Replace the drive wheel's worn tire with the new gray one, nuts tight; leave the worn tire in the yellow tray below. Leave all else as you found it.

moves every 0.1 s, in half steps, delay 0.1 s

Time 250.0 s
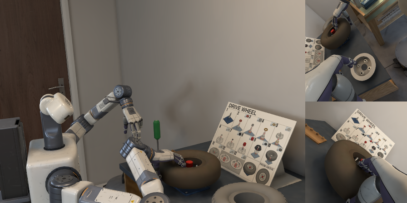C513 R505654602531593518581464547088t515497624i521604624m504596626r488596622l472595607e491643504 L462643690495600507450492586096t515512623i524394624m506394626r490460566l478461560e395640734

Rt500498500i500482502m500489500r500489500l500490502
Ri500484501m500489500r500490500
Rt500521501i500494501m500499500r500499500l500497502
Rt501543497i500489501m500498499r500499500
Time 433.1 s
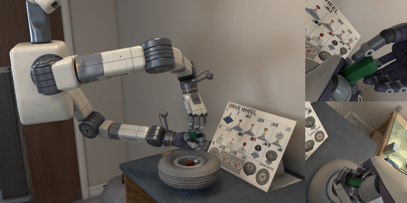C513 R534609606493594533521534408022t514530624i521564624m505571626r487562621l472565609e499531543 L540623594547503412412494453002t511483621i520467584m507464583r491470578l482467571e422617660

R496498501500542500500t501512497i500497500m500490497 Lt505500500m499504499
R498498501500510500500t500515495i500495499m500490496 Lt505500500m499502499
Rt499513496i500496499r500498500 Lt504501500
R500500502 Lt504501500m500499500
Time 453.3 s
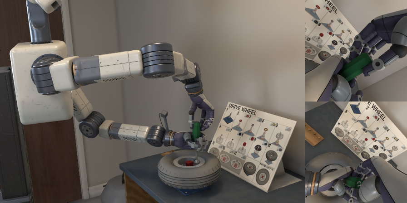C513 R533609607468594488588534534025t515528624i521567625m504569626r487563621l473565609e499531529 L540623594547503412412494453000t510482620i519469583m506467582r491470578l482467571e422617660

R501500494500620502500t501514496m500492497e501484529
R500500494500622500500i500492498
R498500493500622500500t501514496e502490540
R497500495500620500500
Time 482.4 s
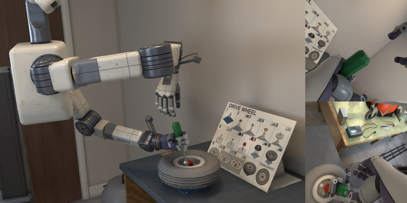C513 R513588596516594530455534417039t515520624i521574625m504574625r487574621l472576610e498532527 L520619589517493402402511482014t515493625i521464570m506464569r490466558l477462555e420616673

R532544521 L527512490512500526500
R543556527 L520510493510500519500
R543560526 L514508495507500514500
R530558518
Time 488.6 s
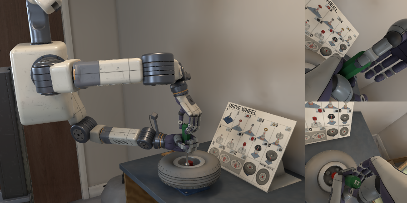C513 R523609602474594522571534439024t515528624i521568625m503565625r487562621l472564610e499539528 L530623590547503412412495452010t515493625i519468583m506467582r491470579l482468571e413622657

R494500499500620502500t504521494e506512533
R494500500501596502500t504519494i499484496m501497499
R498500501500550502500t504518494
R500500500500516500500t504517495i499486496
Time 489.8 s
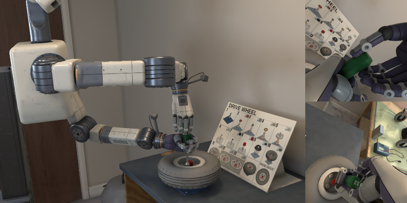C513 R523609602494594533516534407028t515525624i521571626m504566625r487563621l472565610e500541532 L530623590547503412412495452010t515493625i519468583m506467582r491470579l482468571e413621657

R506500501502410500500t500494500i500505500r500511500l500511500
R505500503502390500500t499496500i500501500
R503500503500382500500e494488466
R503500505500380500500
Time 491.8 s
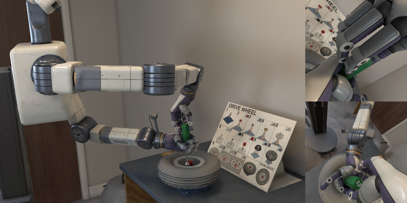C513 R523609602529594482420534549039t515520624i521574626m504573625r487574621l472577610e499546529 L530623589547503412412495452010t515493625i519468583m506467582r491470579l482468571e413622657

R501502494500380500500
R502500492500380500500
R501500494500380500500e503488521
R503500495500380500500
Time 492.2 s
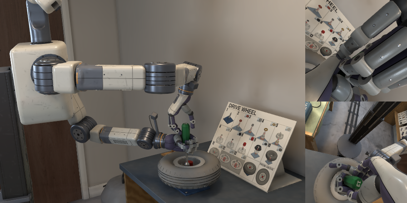C513 R523609602533594510410534474039t515520624i521574626m504573625r487574621l472577610e500545534 L530623590547503412412495452010t515493625i519468583m506467582r491470579l482468571e413622657

R505500497500380500500
R503500497500396502500
R502500499500440500500e500488500
R500500498500480500500
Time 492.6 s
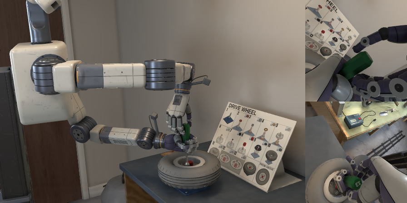C513 R523609602517594530452534419039t515520624i521574626m504573625r487574621l472577610e500543535 L530623590547503412412495452010t515493625i519468583m506467582r491470579l482468571e413621657

R500500500
hold
hold
R500500500500504500500t500505500i500494499m500496500r500495500l500494500
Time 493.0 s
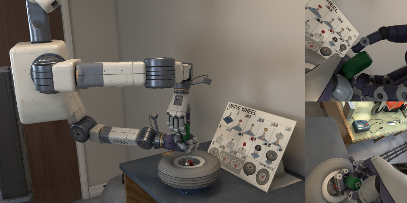C513 R523609602516594530455534417039t515520624i521574626m504573625r487574621l472577610e500542535 L530623590547503412412495452010t515493625i519468583m506467582r491470579l482468571e413621657

R500500500500510500500l500491500
R500500500500528500500i500495500m500496500r500495500l500496500
R498500501500550500500t500504500i500496500m500496500r500495500l500496500
R497500503500580500500t500499500i500501500m500496500
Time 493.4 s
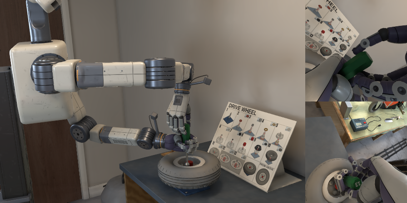C513 R523609602520594528444534424030t515524624i521569625m504569625r487569621l472570610e500543535 L530623589547503412412495452010t515493625i519468583m506467582r491470579l482468571e413621657

R497500505500604500500t501507498i500496499m500499500r500496500l500497499e500510498
R497500505500618500500t503526492i499487496m501496498
R499500506500620500500t505538484i499479493m501492496
R499500506500618500500t505539482i499476492m501489496e498504477
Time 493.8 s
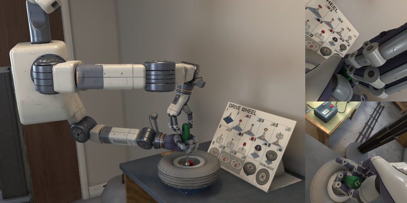C513 R523609602533594508408534479025t515528623i521569625m504567625r487564621l472567609e500546533 L530623590547503412412495452010t515493625i519468583m506467582r491470579l482468571e413622657

R501500504500620500500t506539481i499474491m500487495
R503500505498620500500t506537482
R505502503499620498500t506533485i498477492m500488495e495492464
R507502504499620498500t505528488i497480494m501490496
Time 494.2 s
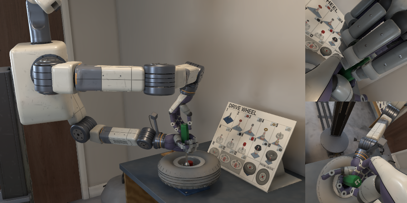C513 R522609603527594480422533554023t514530623i523570625m503568625r487564621l472567609e499546528 L530623590547503412412495452010t515493625i519468583m506467582r491470579l482468571e413622657

R506500501499620498500t505525491i497482495m501491497
R506500500499620498500t505523492i498483495m501492497
R507502498499620498500t504521492e493480469
R507502498499622498500t503520493m501493498
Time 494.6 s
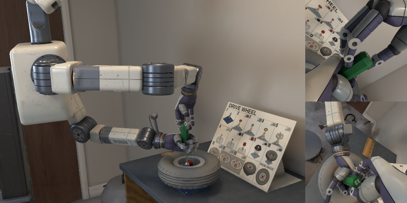C513 R523609603503594466488534593024t515529623i522570625m503567625r487564621l472567609e498543521 L530623590547503412412495452010t515493625i519468583m506467582r491470579l482468571e413622657

R507500498499620498500t503519494i498484496m501494498e496470484
R505500497498620500500
R505500495498620500500t503520493
R503500495498620500500t503521493
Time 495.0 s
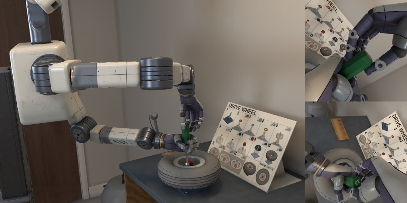C513 R523609602477594474561534571025t515528624i521570625m503567625r487564621l472567609e497539519 L530623590547503412412495452010t515493625i519468583m506467582r491470579l482468571e413622657

R503500495498622500500t504523492i499483495m501494498e504484517
R501500496500622500500t504525491i499482494m501493497
R499500496500620502500i499481494
R497500495500620502500e507498531
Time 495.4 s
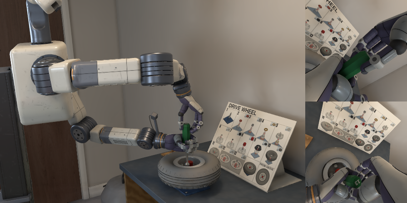C513 R523609602466594500594534502024t515529624i521569625m504567624r487564621l472567609e498537522 L530623589547503412412495452010t515493625i519468583m506467582r491470579l482468571e413622657

R497500495500620502500t504526490
R497500495500620502500
R495500497500620502500e507510539
R494500499500620502500
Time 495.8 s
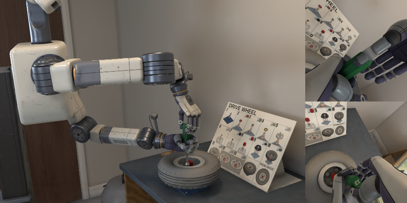C513 R523609602476594525565534432024t516529623i521569625m504567624r487564621l472567609e499539529 L530623589547503412412495452010t515493625i519468583m506467582r491470579l482468571e413622657

R494500500500612500500
R496500501500574500500t503525491
hold
hold
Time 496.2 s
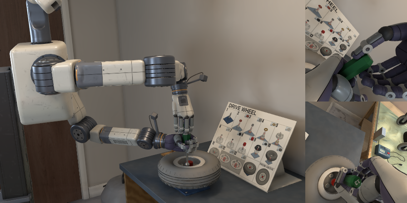C513 R523609602496594533512534407024t515529624i521569625m504567624r487564621l472567609e500541533 L530623590547503412412495452010t515493625i519468583m506467582r491470579l482468571e413622657

hold
Rt501512497i499491498m500497499
R502500500502494500500t501500500i500499500m500499500
R502500500502474500500t500498500i500502500m500502500r500502500l500502500e500492494
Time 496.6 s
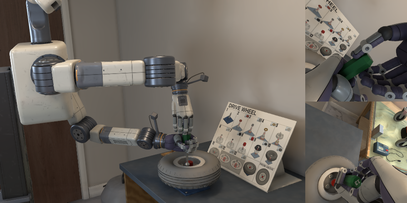C513 R523609602495594534512534407026t515528624i521570625m503567624r487564621l472567609e500541533 L530623589547503412412495452010t515493625i519468583m506467582r491470579l482468571e413622657

R504500501500448500500t500497500i500504500m500505500r500505500l500505500
R504500501500418500500t500493500i500506500m500507500r500510500l500509500
R504502501500394500500t500493500i500505500m500504501r500508500e496486474
R505500503500384500500t500495500i499500500m501502501
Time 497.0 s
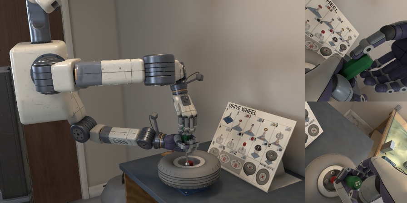C513 R523609602479594527557534425038t515521624i521576625m503573625r487573621l472575609e499539529 L530623590547503412412495452010t515493625i519468583m506467582r491470579l482468571e413621657

R505500505500380500500t500499500i500498500
R502500507500380500500e494494467
R500500506502380500500i500499500
R499498506502380500500
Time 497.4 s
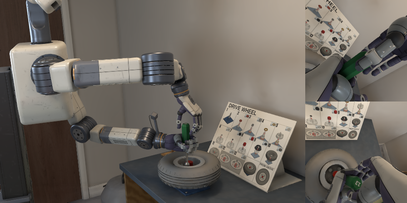C513 R523609603466594503593535492039t515520624i521574625m504573625r487574621l472576609e498537523 L530623590547503412412495452010t515493625i519468583m506467582r491470579l482468571e413621657

R499500504500380500500e494506474
R497500505500378500500 Le503498505
R497500505500380500500
R495502503500380500500e498512493
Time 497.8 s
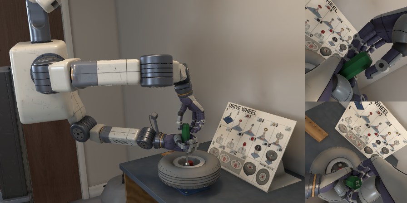C513 R523609603474594476568535564039t515520624i521574625m504573625r487574621l472576609e497539520 L530623589548503412412495452010t515493625i519468583m506467582r491470579l482468571e413621657

R495500503502380500500
R494500500502380500500
R494500500502380500500
R494500499500380500500e505516522
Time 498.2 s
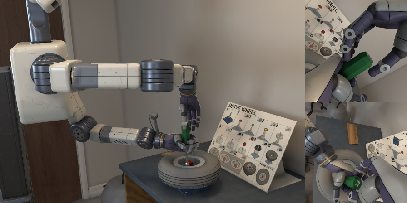C513 R523609602500594466498534594039t515520624i521574625m504573625r487574621l472576609e498543521 L530623589547503412412495452010t515493625i519468583m506467582r491470579l482468571e413621657

R494500499500380500500 Le500504500
R495500497500380500500
R497500497502378500500
R498502493500378500500e505508536
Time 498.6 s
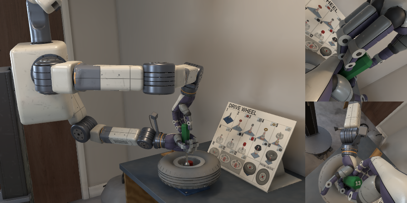C513 R523609602525594477429534562039t515520624i521574625m504573625r487574621l472576609e499546527 L530623590547503412412495452010t515493625i519468583m506467582r491470579l482468571e413621657

R498500493500380500500
R500500494500380500500e504496532
R501502494500380500500
R501500494500380500500e503490521
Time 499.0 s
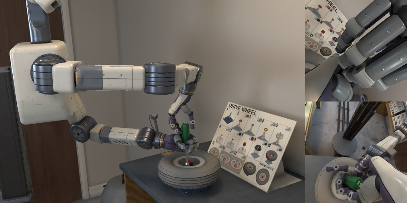C513 R523609602534594504407534489039t515520624i521574625m504573625r487574621l472576609e500546533 L530623590547503412412495452010t515493625i519468583m506467582r491470579l482468571e413621657

R503500495500380500500
R503498495500380500500e501482511
R505500495500386500500
R502500499500426500500
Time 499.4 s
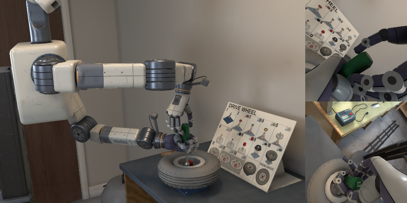C513 R523609602520594528445534424039t515520624i521574625m504573625r487574621l472576609e500543535 L530623590547503412412495452010t515493625i519468583m506467582r491470579l482468571e413621657

R500502500500470502500
hold
R502500500500500500500
hold
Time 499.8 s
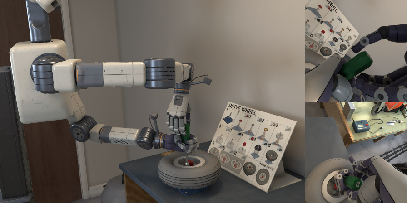C513 R523609602516594530455534417039t515520624i521574625m504573625r487574621l472576609e500543535 L530623590547503412412495452010t515493625i519468583m506467582r491470579l482468571e413621657

Rt500504500i500496500m500495500r500495500l501494500
R498500500500504500500i500495500
R498500500500510500500m500495500r500495500l500494500
R500500502500526500500t500503500i500495500m500495500r500495500l500496500
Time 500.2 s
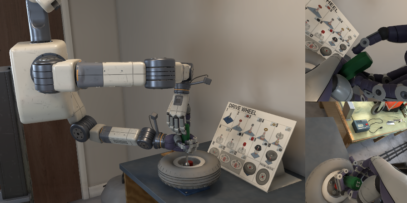C513 R523609602517594530453534419031t515523624i521570625m504569625r487569621l473570609e500543535 L530623589547503412412495452010t515493625i519468583m506467582r491470579l482468571e413621657

R500500502500548500500t500500501i500495500
R497500503500576500500t500506499i500497499m500499499r500496500l500497500e500504500
R497500503500602500500t502525493i499490497m500495498r500497500
R497500505500616500500t505540483i499482493m500491496
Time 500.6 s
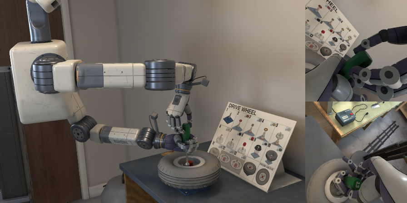C513 R523609602529594518420534450027t515525624i521568625m504568625r487564622l472566609e500544535 L530623590547503412412495452010t515493625i519468583m506467582r491470579l482468571e413621657

R499500506500620500500t505539482i499479492m500488495e498510483
R500500506500620500500t505538483i499476492m501485495r500497500l500497500
R502500507500620498500t504536484m501484494e497498470
R503502505500620498500t504533486i500477493
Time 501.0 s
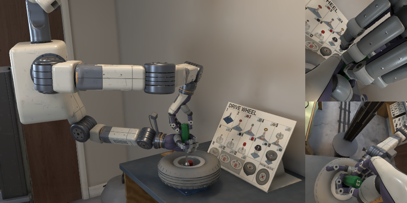C513 R522609603532594491409533525025t515528624i520569625m504568626r487561622l472564609e499546531 L530623589547503412412495452010t515493625i519468583m506467582r491470579l482468571e413621657

R505502503499620498500t503529489i500480494m501486495
R507502504499620498500t502524492i500483496m501488496e493492461
R508502502499622498500t502521493i499486496m500489496e494486466
R508502500499620498500t502518495i499487497m500490497e493478463
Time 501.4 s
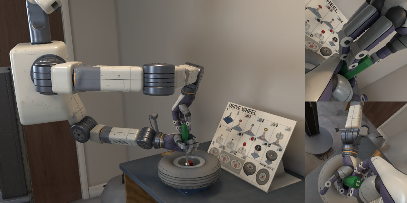C513 R523609603514594469458533584026t515527624i521568626m504568626r487561621l472563609e498545524 L530623590547503412412494452010t515493625i519468583m506467582r491470579l482468571e413622658

R507502498499620498500t502516495i499489497
R507502498499620498500t502515496m500492497
R507500496498620500500t502515496m500492498
R505500497498620500500t502519495i499488497e498472493
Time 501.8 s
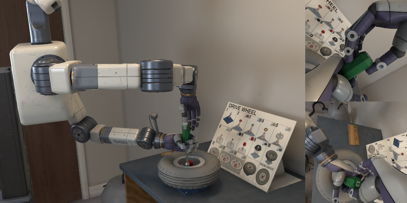C513 R523609603487594469534534588026t515526624i521568625m503567625r487561621l472563609e497541519 L530623590547503412412495452010t515493625i519468583m506467582r491470579l482468571e413622658

R505500495498620500500t503523492i499486496m501491497
R503500495498620500500
R501500494498622501500t502523493
R499502496498622501500e506492524
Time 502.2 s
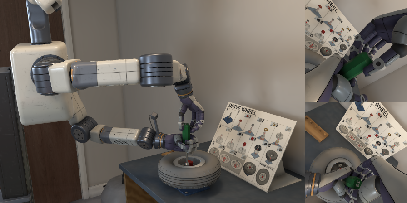C513 R523609602468594488588534534026t516526624i521568625m504567626r487561621l472563609e497538520 L530623590547503412412495452010t515493625i519468583m506467582r491470579l482468571e413622658

R499502496500622502500
R497502495500620502500e508498535
R497500495500620502500t502520494i500487497m501492497
R497500497500620502500e507502539
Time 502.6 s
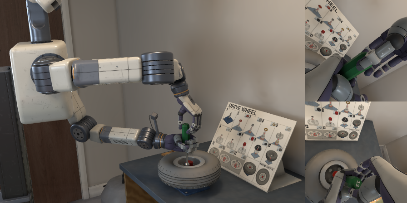C513 R523609602470594516584534457026t515526624i521568625m504567626r487561621l472563609e499537526 L530623589547503412412495452010t515493625i519468583m506467582r491470579l482468571e413621657

R495500497500620502500t502519495i500488497
R495500497500620502500t502518495i499489497
R494502499500616502500e504512532
R496500501500578500500t501517495m500493497
